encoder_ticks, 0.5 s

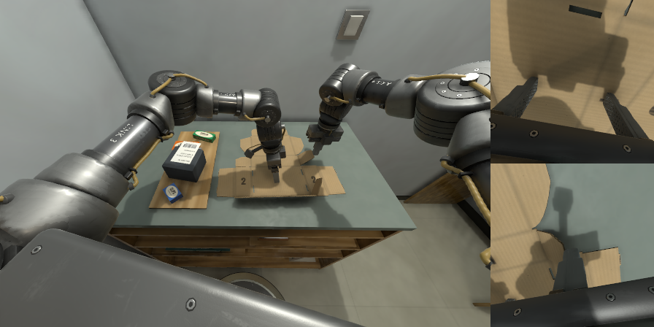R joints 103 3 -123 56 -70 28 -51, 653 -146 62, 1 -1 -100, 26 -97 1, 0. L joints 92 7 -102 83 -66 4 91, 557 2 17, 5 -22 -97, 97 24 0, 95. Torso joints 722. Base. Head 14 49. Camera 122 18 535, 63 16 -76, 25 -97 0
3216,2087,649,2685,1251,2361,1463,0,3100,2128,886,2989,1302,2093,3078,95,722,0,0,2048,2210,2608

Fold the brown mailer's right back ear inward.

3204,2060,686,2687,1260,2368,1499,0,3091,2124,880,2983,1309,2087,3072,96,721,0,0,2049,2208,2608
